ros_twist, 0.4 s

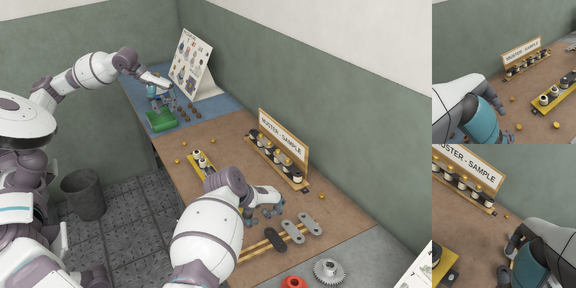R 735 -288 905, 3 0 -100, 100 1 3, 23, tips 24 28 134, 25 88 135, 8 54 93. L 634 330 1024, -6 -25 -97, -97 25 0, 20, tips 21 -30 153, 22 -86 155, 8 -55 92. Base. Camera 391 -887 1693, 28 77 -58, 91 -41 -10

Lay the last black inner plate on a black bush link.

right_twist: {linear: {x: 0.012, y: -0.091, z: -0.043}, angular: {x: 0.00, y: 0.00, z: 0.00}}
right_gripper: {position: 0.023}
right_thumb: {thumb_x: 0.000, thumb_y: 0.000, thumb_z: 0.000}
right_index: {index_x: 0.000, index_y: 0.000, index_z: 0.000}
right_middle: {middle_x: 0.000, middle_y: 0.000, middle_z: 0.000}
left_twist: {linear: {x: 0.000, y: 0.000, z: 0.000}, angular: {x: 0.00, y: 0.00, z: 0.00}}
left_gripper: {position: 0.019}
left_thumb: {thumb_x: 0.000, thumb_y: 0.000, thumb_z: 0.000}
left_index: {index_x: 0.000, index_y: 0.000, index_z: 0.000}
left_middle: {middle_x: 0.000, middle_y: 0.000, middle_z: 0.000}
cmd_vel: {linear: {x: 0.000, y: 0.000}, angular: {z: 0.000}}
